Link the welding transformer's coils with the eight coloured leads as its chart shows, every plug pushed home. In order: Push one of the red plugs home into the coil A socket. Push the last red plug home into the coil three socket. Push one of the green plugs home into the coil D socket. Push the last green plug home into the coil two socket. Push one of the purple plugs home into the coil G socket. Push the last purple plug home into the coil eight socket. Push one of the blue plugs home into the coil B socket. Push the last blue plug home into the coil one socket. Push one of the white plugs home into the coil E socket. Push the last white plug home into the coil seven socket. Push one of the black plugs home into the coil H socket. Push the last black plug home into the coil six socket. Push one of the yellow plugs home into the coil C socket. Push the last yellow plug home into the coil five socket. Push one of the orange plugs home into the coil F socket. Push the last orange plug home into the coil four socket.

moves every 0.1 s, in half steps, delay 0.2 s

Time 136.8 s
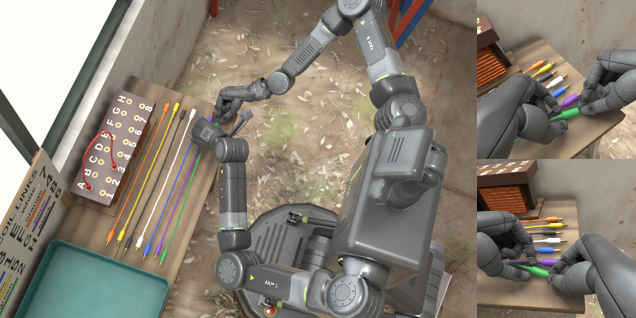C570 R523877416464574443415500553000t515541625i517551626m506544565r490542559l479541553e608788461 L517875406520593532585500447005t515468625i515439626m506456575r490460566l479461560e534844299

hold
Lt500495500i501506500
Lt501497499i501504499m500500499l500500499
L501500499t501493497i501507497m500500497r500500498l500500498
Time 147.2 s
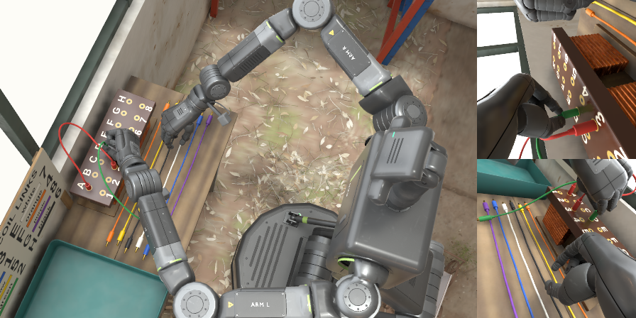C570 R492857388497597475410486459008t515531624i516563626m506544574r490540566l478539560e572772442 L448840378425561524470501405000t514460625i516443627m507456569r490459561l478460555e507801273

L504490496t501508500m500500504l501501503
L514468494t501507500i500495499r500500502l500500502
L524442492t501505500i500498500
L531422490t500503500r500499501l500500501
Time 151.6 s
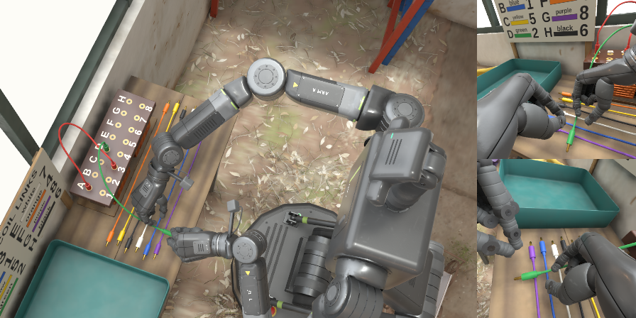C570 R481868337524593471423500436005t515532624i516561625m506543574r490540566l478539560e547797408 L494855324458579545588525540000t515460624i517449625m507456570r490460561l479460555e555855242

L516534474524472482500m500500499
L512540478523474483500
L508548485520478486500
L497552500514486491500
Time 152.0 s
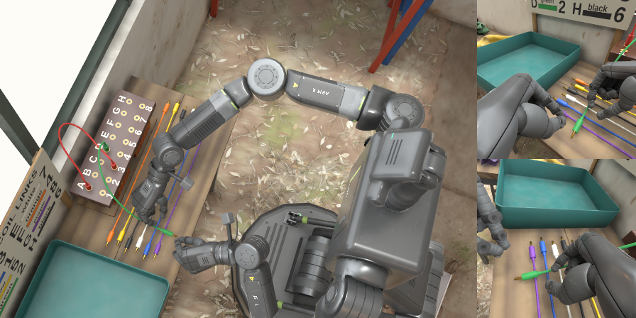C570 R480868337524593471423500436005t515532624i516561625m506543574r490540566l478539560e547797408 L496864318458575550580505560000t515460624i517449626m507456568r490459561l479460555e563858241

L491548513e511508512
R501498501 L491528513500498500500t501496498e499502510
L498510509e496500504
hold
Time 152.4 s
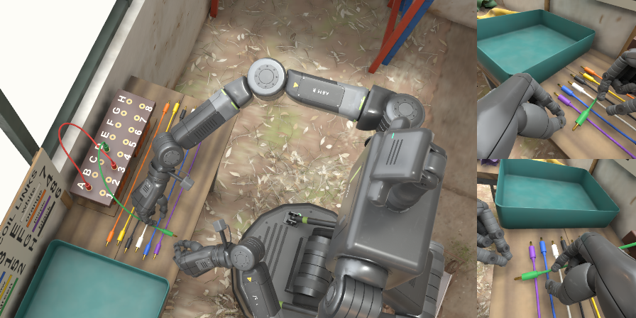C570 R480868337524593471423500436005t515532624i516561625m506543574r490540566l478539560e547797408 L495872319457574552577500564000t515460624i517449626m507456568r490459561l479460555e567860243

Lt500496499
hold
Lt500496499
Li500503499
R503498503
L501496501i501503499
hold
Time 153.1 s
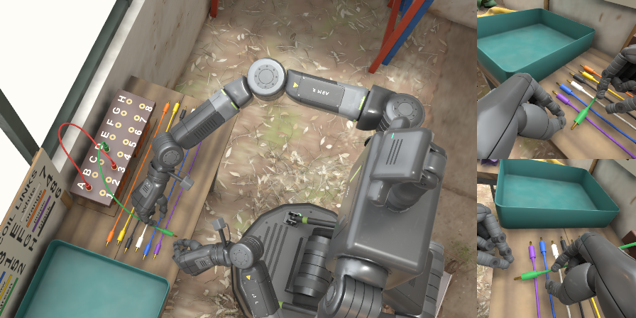C570 R480868337524593471423500436005t515532624i516561625m506543574r490540566l478539560e547797408 L495872320457574552577500564000t515461624i517449625m507456568r490459561l479460555e567860243

R501496501 Li501502499
hold
L501498501t500497499i500500499m500500501r500500501l500500501
Lm500500502
Re504516504 Lr500500502
Re507534507 Ll500501501
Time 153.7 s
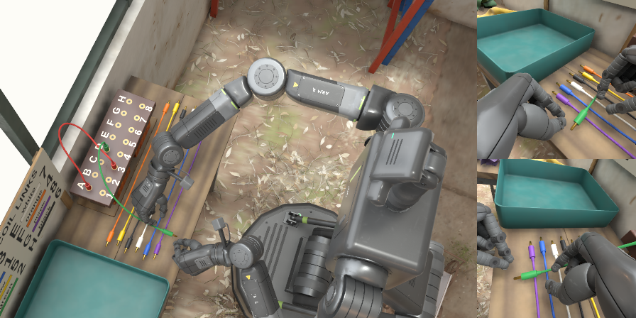C570 R480868337524593471423500436005t515532624i516561625m506543574r490540566l478539560e547797408 L495872320457574552577500564000t514462624i518451625m507456569r490459561l479460555e566860243

Re512546508 Li500499500
Re512548505
Re511550502
Re513552498
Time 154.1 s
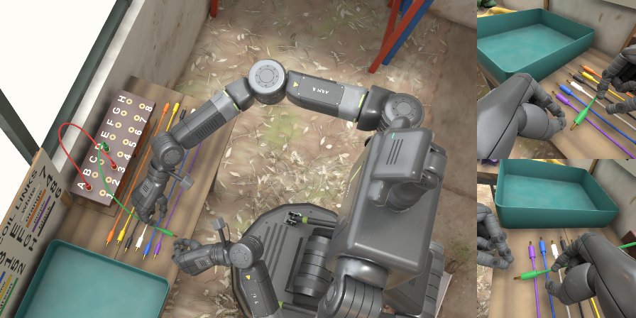C570 R480868337524593471423500436005t515532624i516561625m506543574r490540566l478539560e549805409 L495872320457574552577500564000t514462624i518451625m507456570r490459563l478461556e566860243

Re514552494
Re514552491
Re513552485
Re515550481 Lt500496498
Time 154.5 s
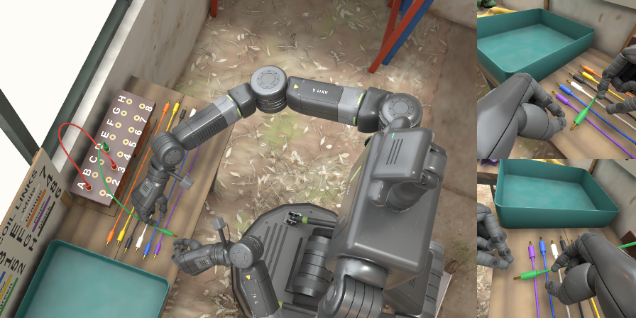C570 R480868337524593471423500436005t515532624i516561625m506543574r490540566l478539560e552815409 L495872320457574552577500564000t514462624i518451625m507456570r490459563l478461556e566860243

Re514548475
Re512540478
Lr500500499l501499499
Lm500500499
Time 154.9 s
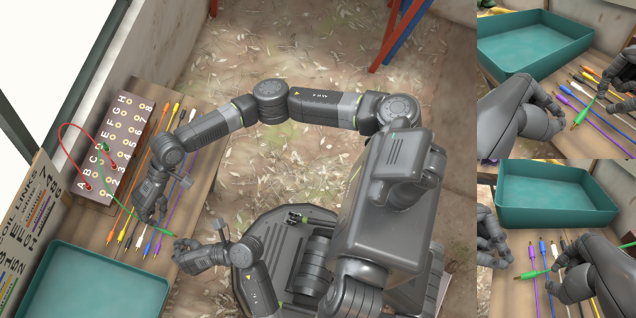C570 R480868337524593471423500436005t515532624i516561625m506543574r490540566l478539560e555824405 L495872320457574552577500564000t514462624i518451625m507456570r490459563l478461556e566860243

Lr500500498
hold
Lm500500499
L503498503500496500500
L503500508501488501500
L504502514503478503500
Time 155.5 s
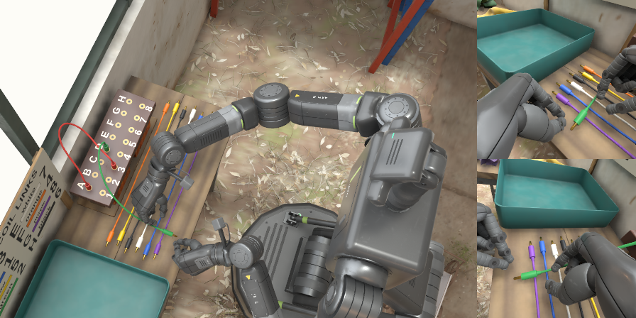C570 R480868337524593471423500436005t515532624i516561625m506543574r490540566l478539560e555825404 L495872320457574551577500564000t514462624i518451625m507456569r490459561l479460555e567860243

L502504518503468505500
L504504522505462507500
L504504522505458507500
L504506522505458507500e509518583
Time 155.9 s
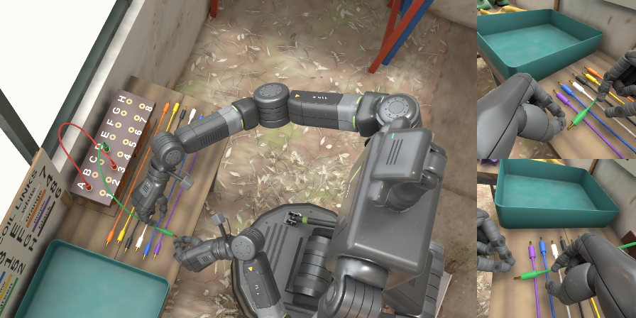C570 R480868337524593471423500436005t515532624i516561625m506543574r490540566l478539560e555825404 L494873322448572545565500576000t514462624i518451625m507456568r490459561l479460555e570865255

L503506521505460507500e504512576
R503500500500496500500 L501506520503466505500
R504502493499490501500 L502510515502476504500
R506506487497482503500 L503514508500484503500
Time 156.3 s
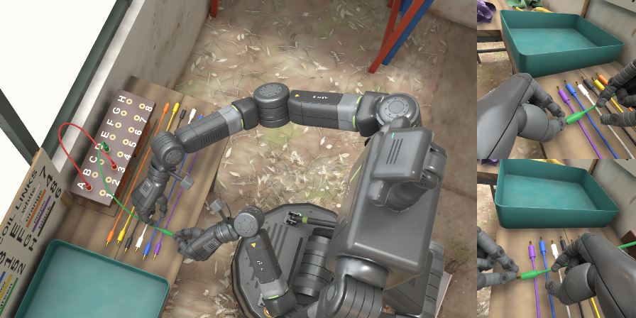C570 R480868337524593471423500436005t515532624i516561625m506543574r490540566l478539560e555825404 L494874326434568531542500591000t514462624i518451625m507456568r490459561l479460555e571868270

R510510480495472503500 L503516503
R510514477493468505500 L501516501
R510514477493470505500e485490463
R509514481496474504500e484484470
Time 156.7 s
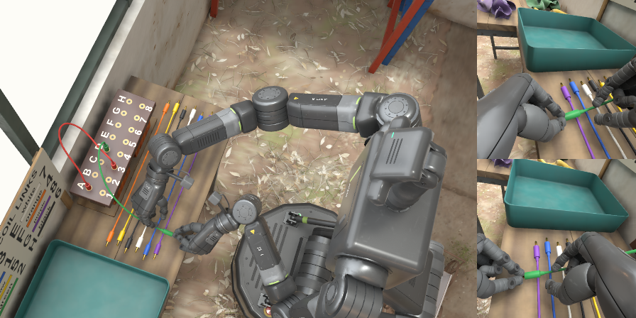C570 R482870335526592472433497426005t515532624i516561625m506543574r490540566l478539560e553825398 L494877327430567525533500594000t514462624i518451625m507456568r490459561l479460555e572868274

R505512488497482503500e487484478
R501516496499490501500e491492484 Li500498500
R500516500e495496490 Lt500497498
R501514501e498498493
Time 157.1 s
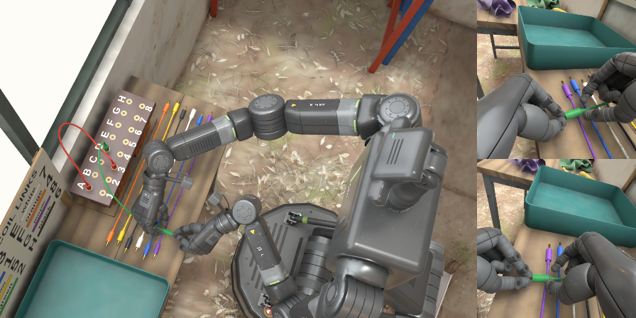C570 R483873331528592474446493416005t515532624i516561625m506543574r490540566l478539560e551822393 L494877327430567525533500594000t515462624i518451625m507456568r490459561l479460555e572868274

R501506501e500498497
Re499500499
Lt500496499
Li500497500
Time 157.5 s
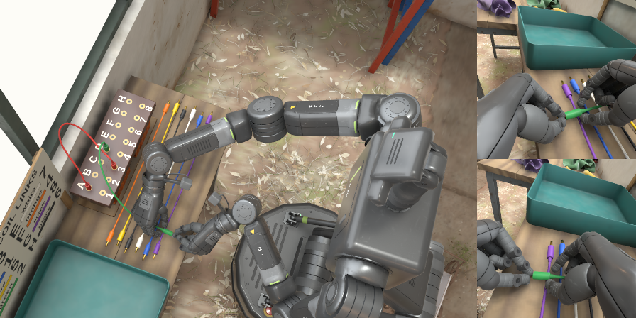C570 R483876332529592474446493416005t515532624i516561625m506543574r490540566l478539560e551822393 L494877327430567525533500594000t515463623i518452625m507456568r490459561l479460555e572868274

R500498500 Li500497500
Li500497500
R499500499 Li500497500
R497500500 Li500497500
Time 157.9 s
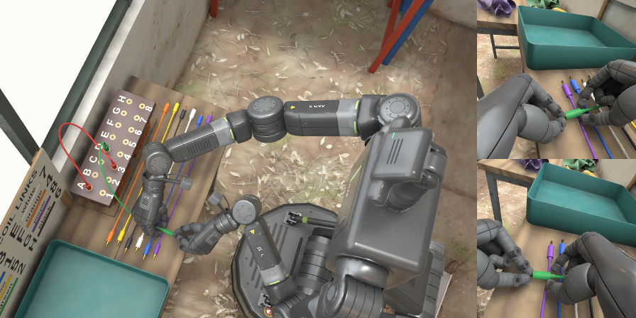C570 R483876332529592474446493416005t515532624i516561625m506543574r490540566l478539560e551822393 L494877327430567525533500594000t515463623i518452625m507456568r490459561l479460555e572868274

R497500500t500504500i500497500 Li500497500
Li500497500
Rt500504500i500496500 Li500497500
Rt500498500i500496500
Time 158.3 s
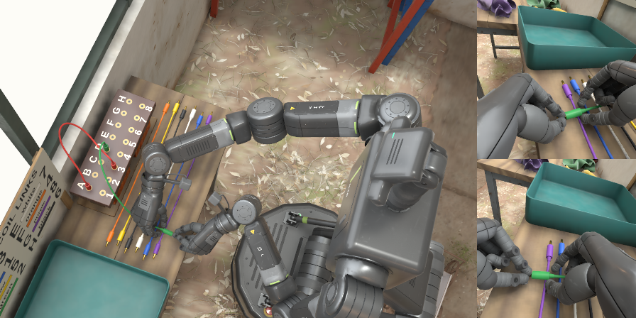C570 R482876331529592474446493416003t515533624i516559625m506543574r490540566l478539560e550822391 L494877327430567525533500594000t515463623i518451625m507456568r490459561l479460555e572868274

hold
Ri500496500
Ri500496500
Ri500495500
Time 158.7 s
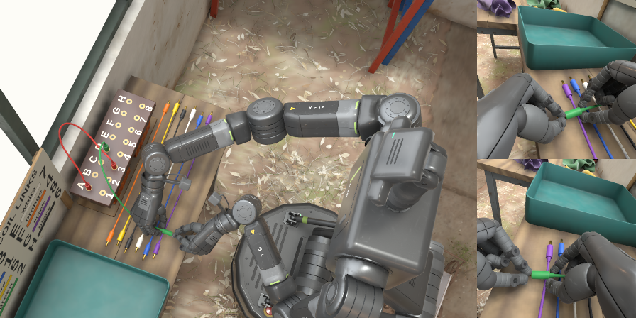C570 R482876331529592474446493416002t515532624i516555625m506543574r490540566l478539560e550822391 L494877327430567525533500594000t515463623i519451625m507456568r490459561l479460555e572868274

Ri500497500
Rt501506499i501495498m500500499l501500499 Li500497500
Rt501508499i501494498m500500497r500500497l501500497 Li500497500
Rt501507499 Li500497500
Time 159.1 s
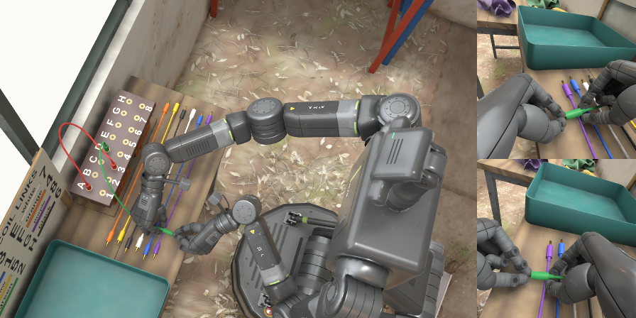C570 R482876331528592474446493416001t515532624i516552626m506543574r490540566l479539559e550822391 L494877327430567525533500594000t515463623i519451625m507456568r490459561l479460555e572868274

Rm500500497r500500497 Li500497500
Rt501506498i501494498m500500497r500500497l500501498 Li500497500
Rm500500497 Li500497500
Rm500500497r500501498l500501498 Li500497500
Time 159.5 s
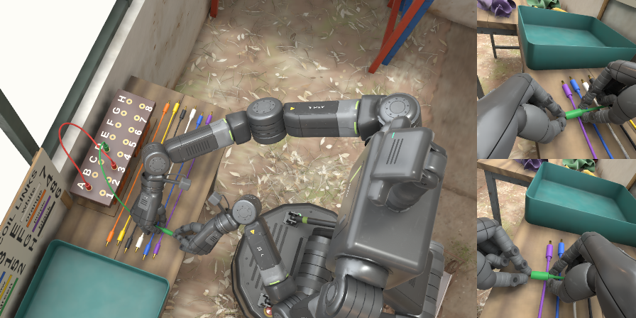C570 R482876332529592474446493416000t514534624i517552626m506543571r490540563l479539557e550822391 L494877327430567525533500594000t515463623i519451625m507456568r490459561l479460555e572868274

Ri501494498r500501498 Li500497500
Rt501507499i501493498m500501498l500500498 Li500497500
Rr500501498l500500499 Li500497500
R501498499m500501498 L501500499i500497500
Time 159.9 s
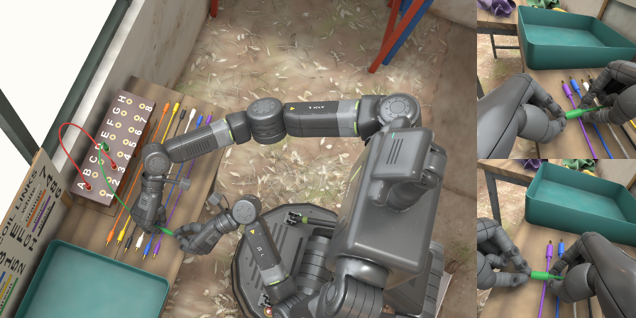C570 R482876331529592474446493416000t514534624i517552626m507544567r490541560l479540554e550822391 L494877327430567525533500594000t515463623i519451625m507456568r490459561l479460555e572868274

Rt502509498i502492497l500501499 Li500497500
Ri502491497 Li500497500
Rm500500499r499501499 Li500497500
Li500497500
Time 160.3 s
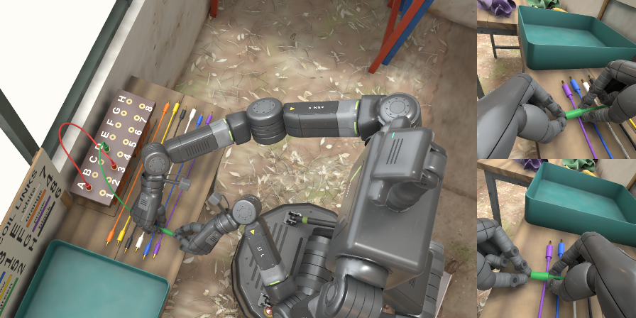C570 R482876331529592474446493416000t514535625i517552626m507545565r490542558l478541553e550822391 L494878327430567525533500594000t515463623i519451625m507456568r490459561l479460555e572868274

Rt502510497i501490496l500500499 Li500497500
Rt502511497i501489496m500500499r500500499 Li500497500
Li500497500
Rt501507498i500495498m500499502r500500502l501500501 Li500497500
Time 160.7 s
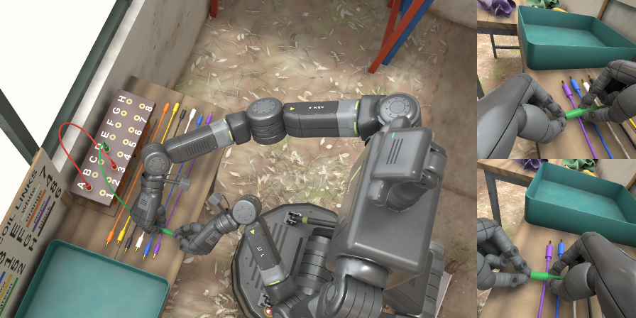C570 R482876331529592474446493416000t514535625i517551626m507545564r490542557l478541552e550822391 L494878327430567525533500594000t515463623i519452625m507456568r490459561l479460555e572868274

Rt501502499i499506500m500500506r500497504l500499503 Li500497500
Rt501499500i498511501m500500506r500499505l501498507 Li500497500
Ri499508499m500500506 Li500497500
Rt502498500m500499504r500500502 Li500497500
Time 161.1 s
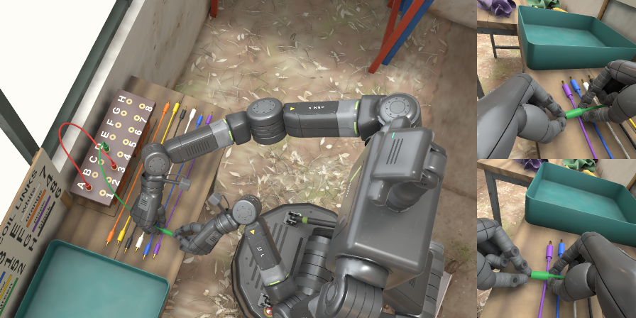C570 R482876331529592474446493416000t514535624i516556626m507544569r490540561l478540555e550822391 L494878327430567525533500594000t515463623i519451625m507456568r490459561l479460555e572868274

Rt502498500m500499504r500500502l500500502 Li500497500
Ri500500501m500500502r500500502 Li500497500
Rt502499500r500500502 Li500497500
R506496503i500499500r500500502e499494513 Li500497500
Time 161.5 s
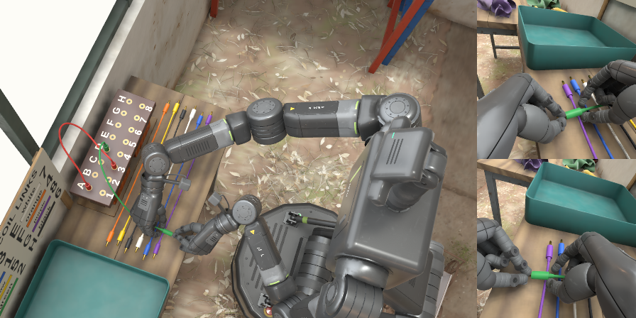C570 R482876331529592474446493416004t515533624i516561625m507543574r490541564l479539559e550822391 L494878327430567525533500594000t515463623i519451625m507456568r490459561l479460555e572868274

R509496502t501500500i501496499e500494518 Li500497500
R506496503i501494500 Li500497500
Rt499500500i500496500 Li500497500
Ri500497500 Li499497500
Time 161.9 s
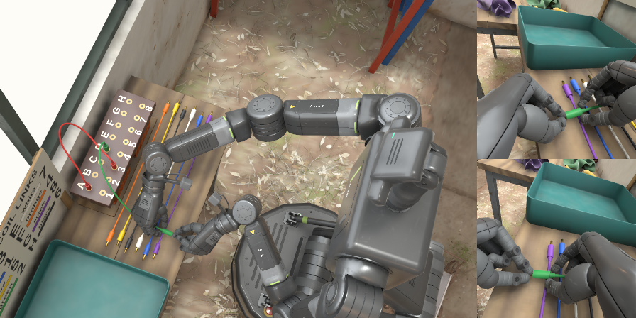C570 R483876332528592474446493416003t516533624i516557626m507544574r490541566l478539560e550821393 L494878327430567525533500594000t515462623i519451625m507456568r490459561l479460555e572868274

Rt500505499i501496498m500500499l500500499
Rt500507499i501495498m500500497r500500497l500500497 Li500497500
Rl501500497 Li500497500
Rm500500497r500500497 Li500497500
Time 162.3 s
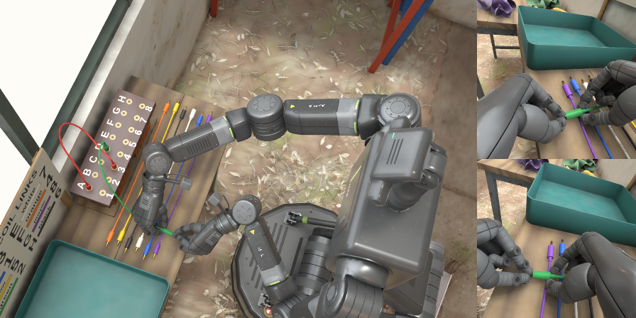C570 R483876332528592474446493416001t515534624i516555625m507544573r490541565l478539559e550821393 L494877327430567525533500594000t515463623i518451625m507456568r490459561l479460555e572868274

Ri501495499m500500497r500500497l501501498 Li500497500
Rt501506498m500500497l500500498 Li500497500
Ri501494498m500500497r500501497l500500498 Li500497500
Rt501507498i501493498m500500497l500501498
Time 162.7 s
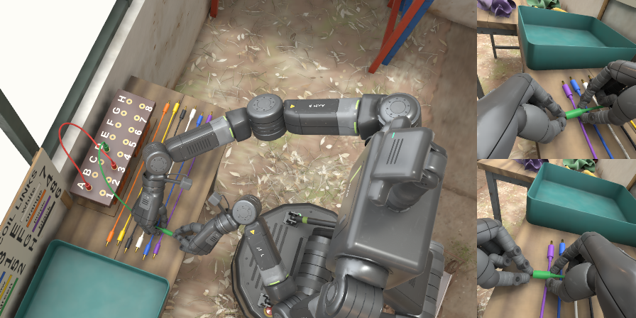C570 R483876332529592474446493416000t515535624i517556626m507544569r490541561l479540555e550821393 L494878327430567525533500594000t515463623i519451625m507456568r490459561l479460555e572868274

Rr500501498 L507488498t499499499i500495501m500500501r499500500
R503498500i501493498m500500498 L515470495t499505500i499489502m500501503r500500502l500500502
R507484498502500504500r500501499l500500499 L525454493t500511500i499482502m500501505r500499503l500501504
R511468497505500510500r500501499e504488541 L535446488i497480502m500500505r500499503e503500494
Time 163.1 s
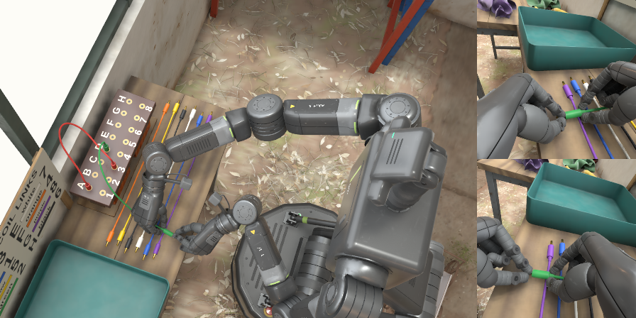C570 R483876331529592474446493416000t515536624i517554625m507544566r490542559l479541554e550821393 L495875327430567525533500594000t514463623i519449625m507456570r490459561l479460556e573868274

R513448498509498516500t500504499i500496498 L535452488t500506501i497487500r500500502
R511436502513496522500m500500501 L531462490t500501501i498498499
R499430507514496526500r500499501l500500501 L517476493499506501500t500499501r500501501
R485428516516498530500 L503486494496516502500i500503499r500501501
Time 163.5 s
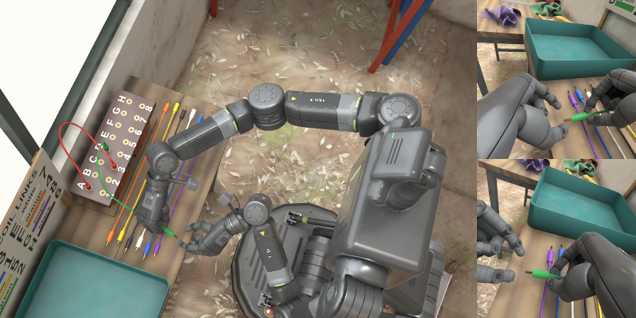C570 R484866332517597481448493415000t515536624i516554625m507544566r490542558l478541553e551817403 L502866324430567525534500594014t514473624i515433627m507456574r490459565l479461559e574868273

R476428521519496533500 L490492493492526503500t501498500
R473430521520496534500 L484494494489534503500
R473432521520496534500e494448524 L483494492486538504500r500500501e475486432
R474436523520496534500e497450524 L483494492486538504500t500499500e471482428
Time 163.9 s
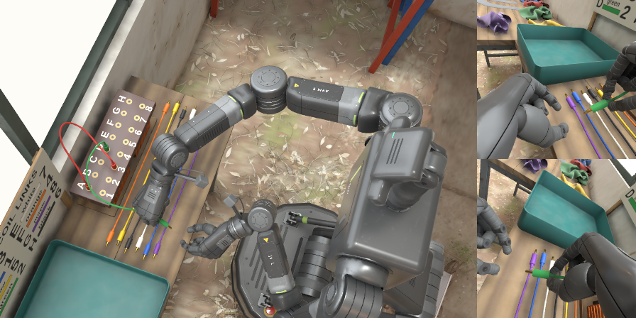C570 R479854335499600492452492413000t515536624i516554625m507544567r490542559l478541554e550809409 L500865324433567532547505588011t515471624i516435626m507456574r490460565l479461559e572867265

R474442523520496534500e500456521 L483492492488538505500
R476448521519496536500e500460518 L483492495488540505500
R476454521519496536500t501504499l501500500e502468518 L481492494486540504500
R476458521519496536500e504474517 L481492494486540504500
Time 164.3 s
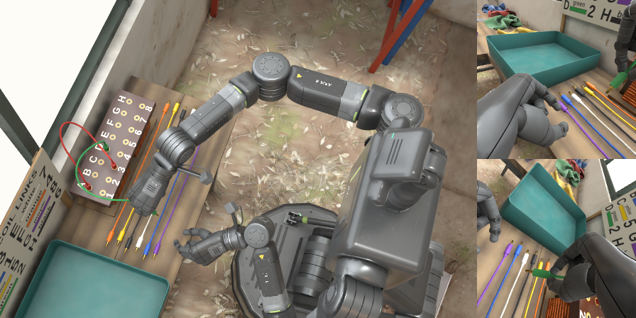C570 R473843340475597505456493411000t515537624i516554625m507544567r490541559l478541554e550800413 L497864323442569542568514572010t515470624i516435626m507456574r490460566l479461559e567863251

R477466520519496533500e505480512 L483492495487540502500
R478470521519496533500e505482512 L484492494489540503500
R478474521520496534500 L483492495488538505500
R478478521519496536500 L481492494488538505500
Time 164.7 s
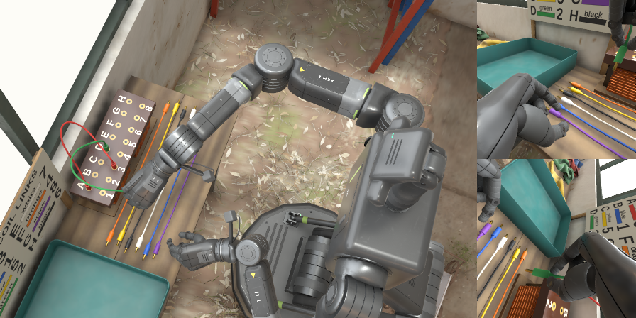C570 R467836344453587516459495409000t515537624i516554625m507544567r490541559l479541554e551795416 L493863322453572550585521549010t515470624i516435626m507456574r490460566l479461559e561855238

R478476521519496536500 L480490495486538504500
R477478523519496536500 L483492495487540502500
R467484524517498532500i501495499 L483490495487540502500t500499500
R455492527514498523500 L483492495488540505500
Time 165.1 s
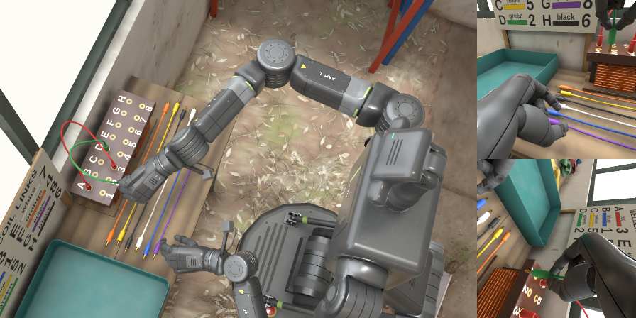C570 R460830349432568526463498407000t515536624i516554625m507544567r490541559l479541554e552795418 L489862321467577555594527520010t515470624i516435626m507456574r490460566l479461559e555845227

R449504524508498515500 L481492497488538505500
R454512521 L481492497486538504500
R468522514 L481492497486540504500
R485522508 L481490497487540502500
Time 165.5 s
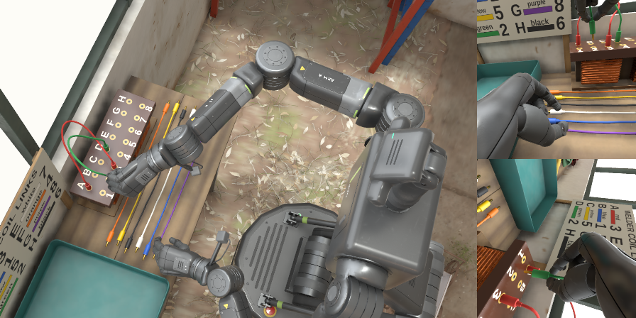C570 R450832354426561528464500407000t515536624i517554625m507544567r490541559l479541554e551796416 L486861320479581555595530492009t515469624i516435626m507456574r490460566l479461559e549833219

R496516502 L483492498487540502500
R500506503 L483490498488538505500
L483492498488538505500
L481492497486538504500
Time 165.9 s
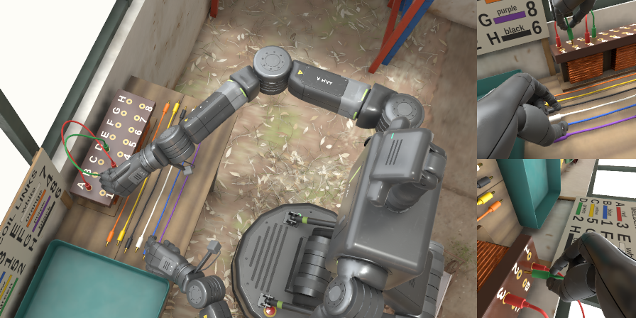C570 R449835354426561528464500407000t515536624i517554625m507544567r490541559l479541554e550798415 L483860320490585552590530467009t515469624i516435626m507456574r490460566l479461559e542821215

L481490497486540504500
L481490497487540502500
L483492498487538502500
L483492498486538504500
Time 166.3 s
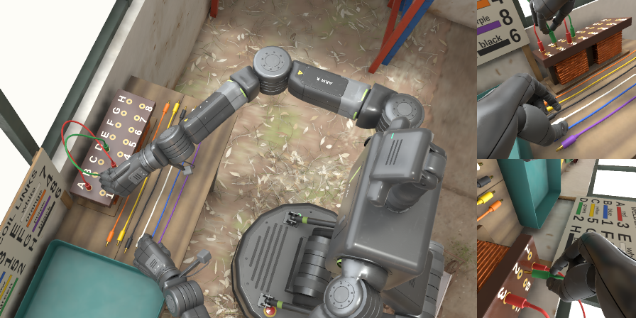C570 R449835354426561528464500407000t515536624i517554625m507544567r490541559l479541554e550798415 L479859318501589545577528442009t515469624i516435626m507456574r490460566l479461559e535810216

L484492499488540505500
L486490501488540505500
L486490501487540502500
L485490502486542504500
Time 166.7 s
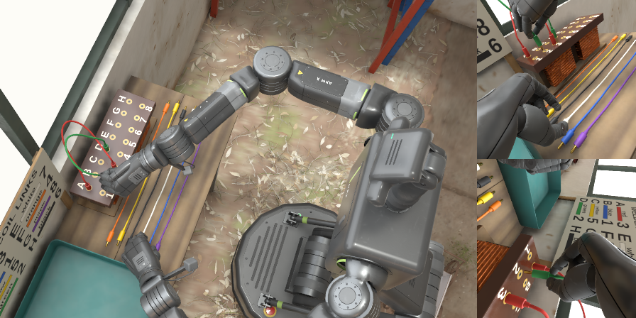C570 R449835354426561528464500407000t515536624i517554625m507544567r490541559l479541554e550798415 L475859317509593535559524423009t515469624i516435626m507456574r490460566l479461559e530807220

L485492502488540505500e468502539
L486492501488536505500
L490492499489530503500
L492494500493524502500
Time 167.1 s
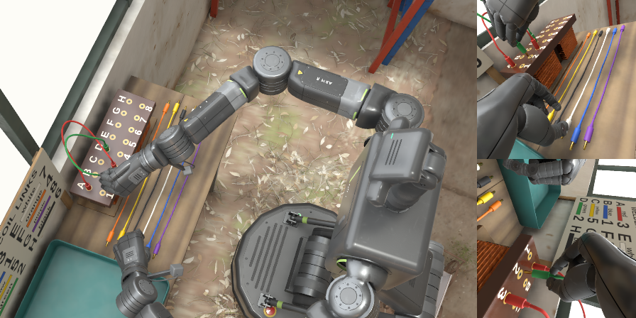C570 R449835354426561528464500407000t515536624i517554625m507544567r490541559l479541554e550798415 L472858317515596524536517408009t515469624i516435626m507456574r490460566l479461559e524807227

L497496500496514502500
L500498500497506500500
hold
hold
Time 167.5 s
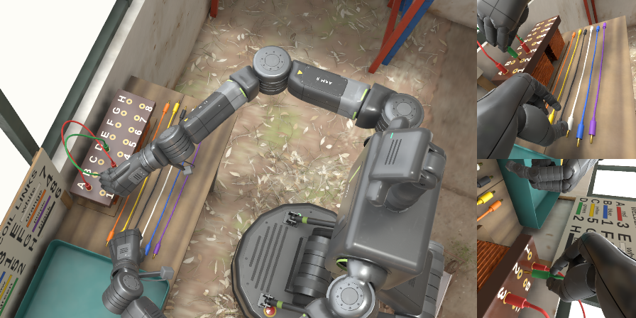C570 R449835354426561528464500407000t515536624i517554625m507544567r490541559l479541554e550798415 L471857317517597519525514404009t515469624i516435626m507456574r490460566l479461559e521808230

hold
L501496501
hold
R503498503
hold
hold
R504496501
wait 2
R503498505496500502500
R503500511490500505500
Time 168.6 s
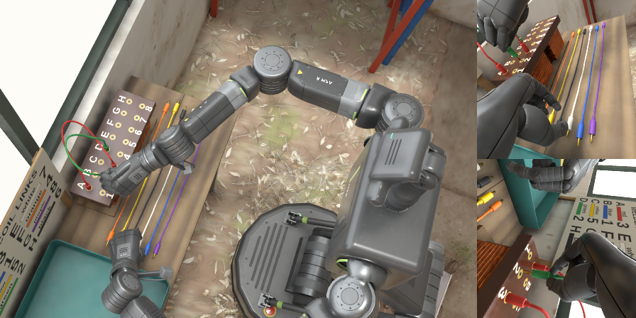C570 R449835354426561528464500407000t515536624i517554625m507544567r490541559l479541554e550798415 L471857317517597518525514404009t515469624i516435626m507456574r490460566l479461559e521808231

R507500517483500507500
R507498517482500508500e517520523
R506500514486500506500
R505504507
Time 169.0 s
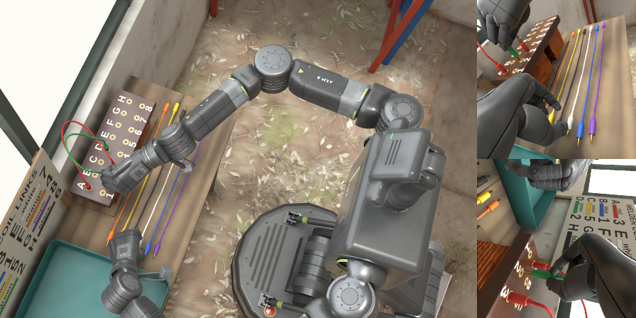C570 R449835356424560524464491407000t515536624i517554625m507544567r490541559l479541554e553802419 L471857317517597518525514404009t515469624i516435626m507456574r490460566l479461559e521808231

R503508503
R503508500
R503506500
hold
